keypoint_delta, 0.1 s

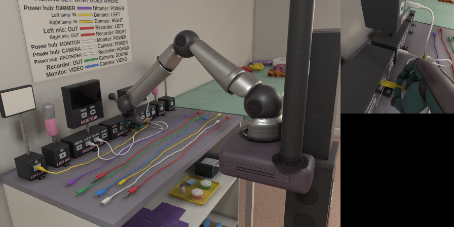R -231 490 1327, -42 87 27, 54 0 84, 0, tips 17 38 105, 19 53 107, 7 45 63, -10 41 57, -22 41 52. Base. Camera 519, -1 30 95, 100 5 0

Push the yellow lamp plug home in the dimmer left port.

R500499500497500496502500504t501494501i498509501m499497508r500499506l500500504 B500500500
